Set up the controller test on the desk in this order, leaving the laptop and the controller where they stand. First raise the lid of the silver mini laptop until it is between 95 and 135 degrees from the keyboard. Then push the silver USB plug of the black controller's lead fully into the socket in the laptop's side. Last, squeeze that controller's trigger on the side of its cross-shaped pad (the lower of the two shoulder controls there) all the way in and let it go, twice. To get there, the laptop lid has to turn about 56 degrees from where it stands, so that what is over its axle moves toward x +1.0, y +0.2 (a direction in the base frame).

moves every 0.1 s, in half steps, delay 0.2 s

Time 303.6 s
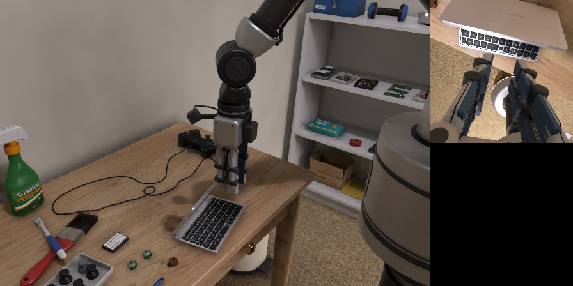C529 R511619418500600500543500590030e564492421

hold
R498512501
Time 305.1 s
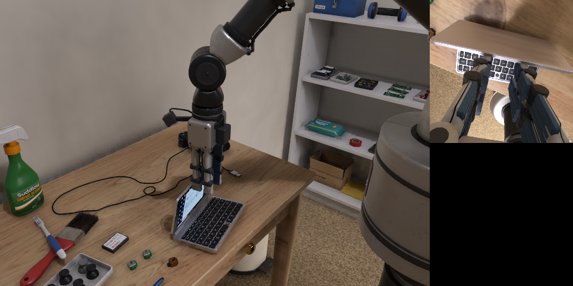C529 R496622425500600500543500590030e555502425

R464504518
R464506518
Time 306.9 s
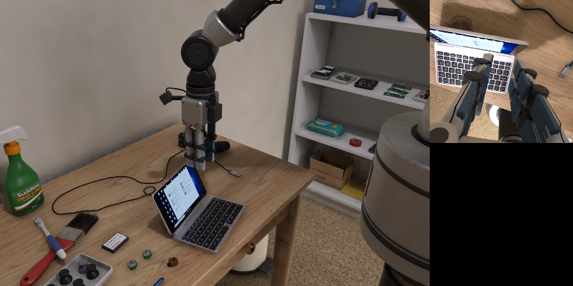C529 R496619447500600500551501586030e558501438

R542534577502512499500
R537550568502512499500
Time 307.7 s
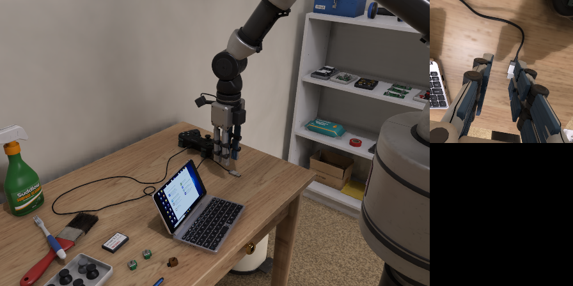C529 R512638477500600500565500576030e558509457

hold
R500500500
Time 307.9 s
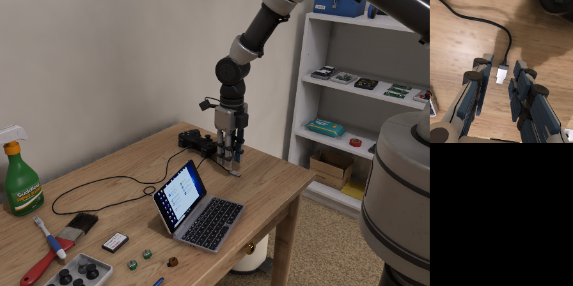C529 R513640480500600500566500575030e558511458

hold
R500502500
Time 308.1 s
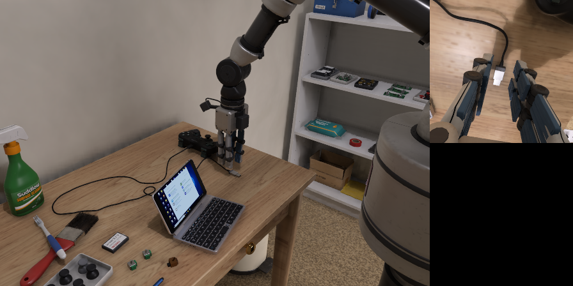C529 R513640480500600500566500575030e558511458

R500512500500502500500
R500524500
R500528500
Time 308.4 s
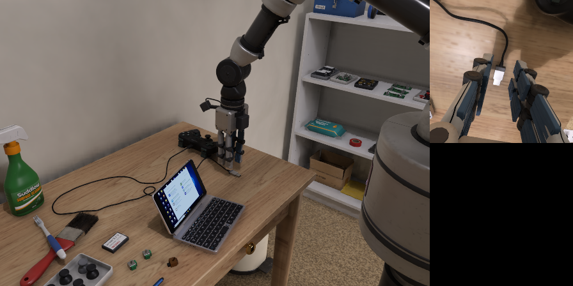C529 R513641480500600500566500575030e558511458

R500528500
R500524500
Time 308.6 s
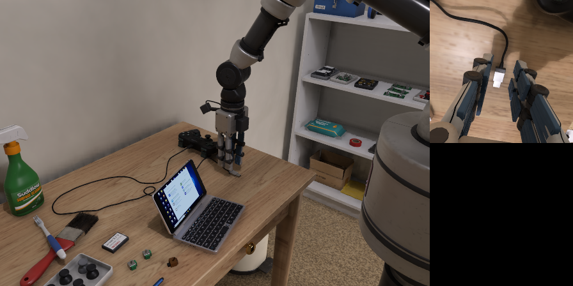C529 R513644480500600500567500575030e557514459

R500518500
hold
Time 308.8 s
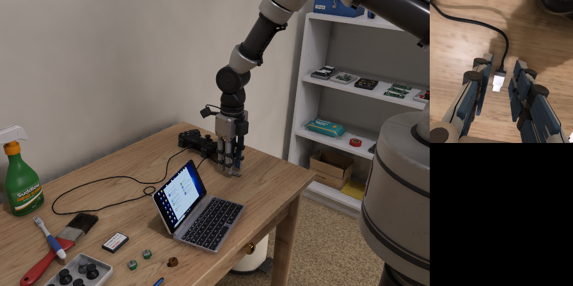C529 R513647480500600500567500575030e556516459

hold
hold
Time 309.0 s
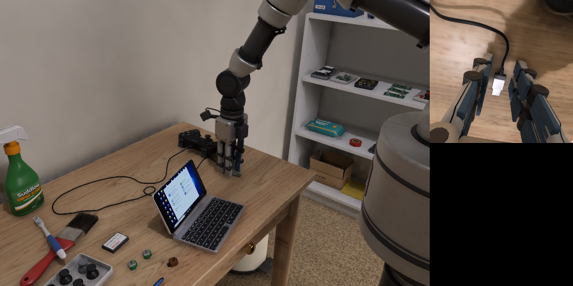C529 R513648480500600500567500575030e555517460

hold
R498500501500500500479
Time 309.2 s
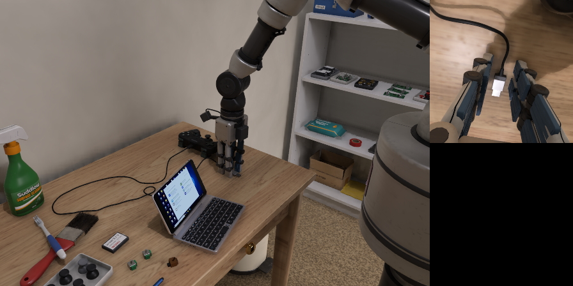C529 R513648480500600500567500575030e555516460

hold
hold
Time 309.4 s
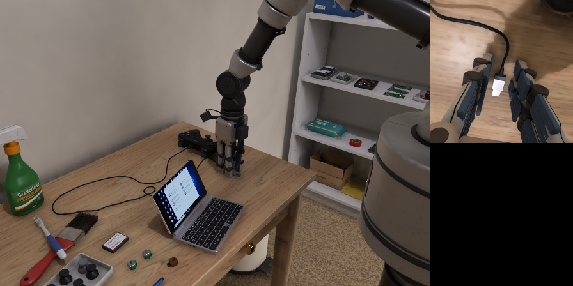C529 R513648480500600500567500575030e555517460

hold
hold
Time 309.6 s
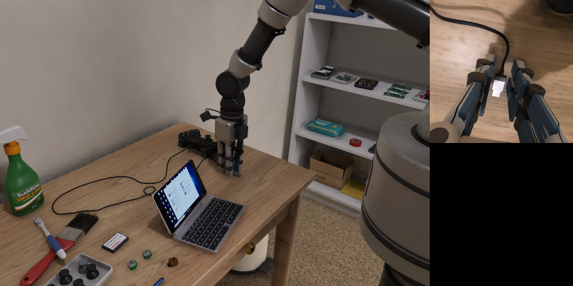C529 R513648480500600500567500575017e555517460

hold
hold
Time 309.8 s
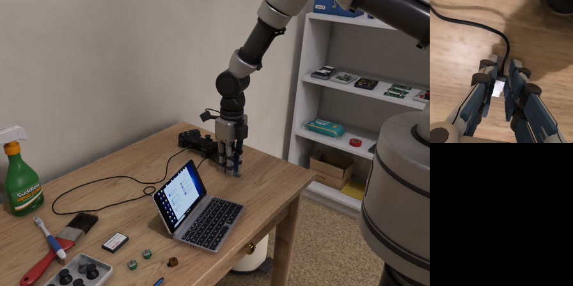C529 R513648480500600500567500575016e555517460

hold
R501494496
R502486493500504500500
R499482485500518500500
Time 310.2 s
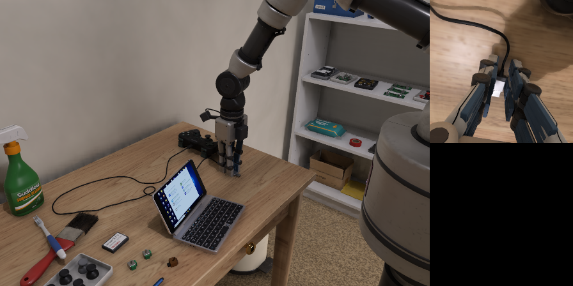C529 R513648480500600500567500575016e555516459

R500486479500530500500
R498492473499544498500
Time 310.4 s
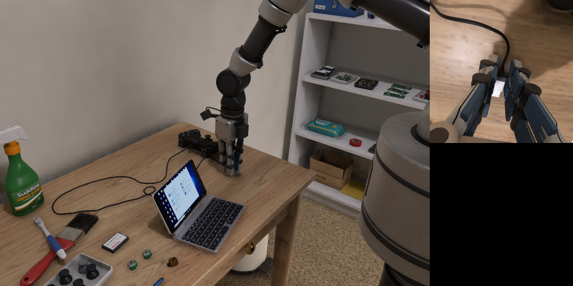C529 R513646479500600500571500571016e556514458

R499496471499554498500
R498500469500558500500
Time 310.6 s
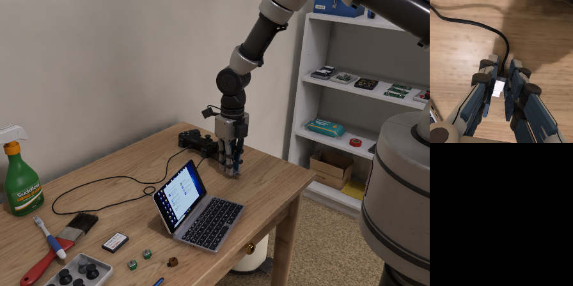C529 R513645476500600500581500559016e556513457

R500500468500560500500
R500500468500560500500
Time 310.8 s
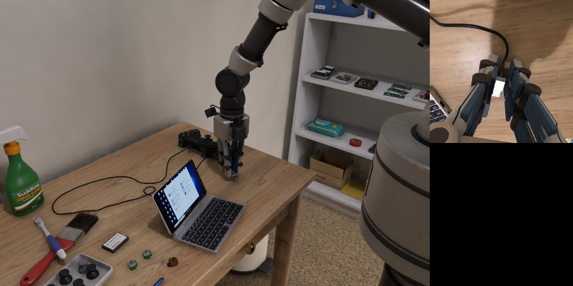C529 R513645473500600500591500541016e555513455

R498500469498560501500
R498500469498560501500
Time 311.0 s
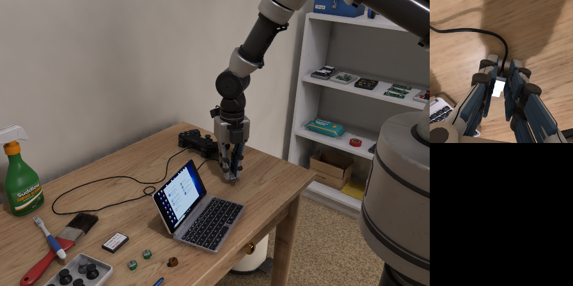C529 R513645469500600500598500519016e555512453

R498502469500558500500
R496504468500548500500
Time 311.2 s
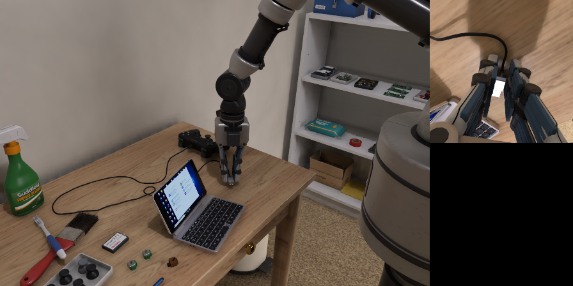C529 R513645466500600500600500497016e554512451

R491508465500536500500
R489512466500522500500
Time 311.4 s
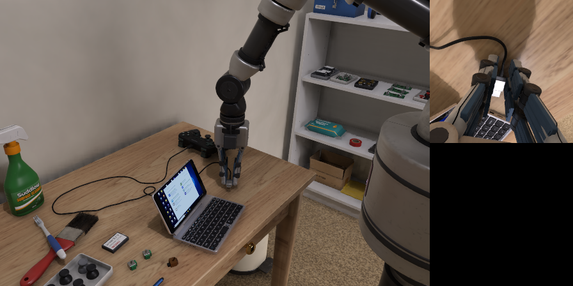C529 R513645462500600500598500478016e554511449

R488512468
R489508478
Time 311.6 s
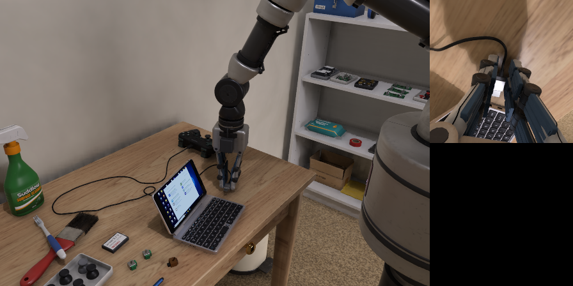C529 R511647459500600500595500469016e552512446

R494502487
R498500494
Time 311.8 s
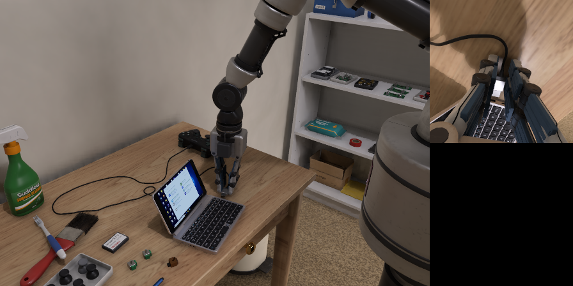C529 R510648456500600500595500469016e551513445

hold
hold
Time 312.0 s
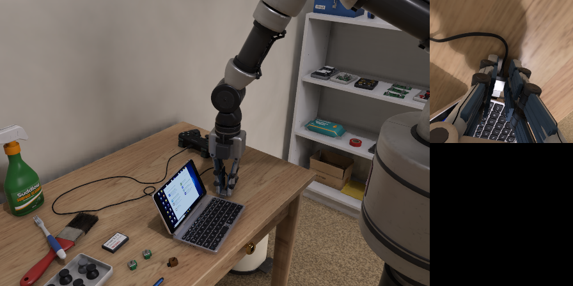C529 R510647455500600500595500469016e551513444

hold
R499500498500502500500
R496500495
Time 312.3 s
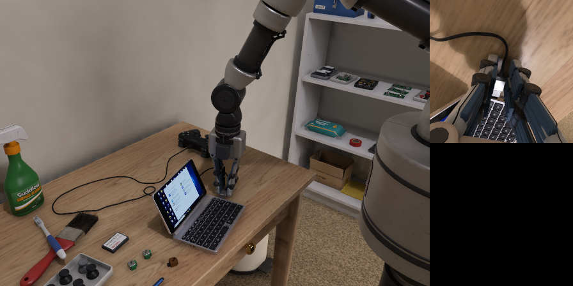C529 R510648455500600500595500469016e551513444

R496500495
R498500494
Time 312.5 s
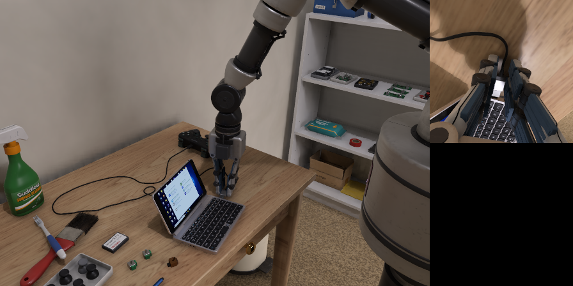C529 R509648455500600500595500468016e551513444

hold
R499502496
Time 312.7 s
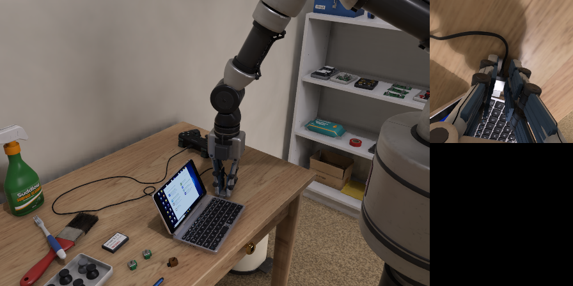C529 R509648455500600500595500468016e551513444

R499504496
hold
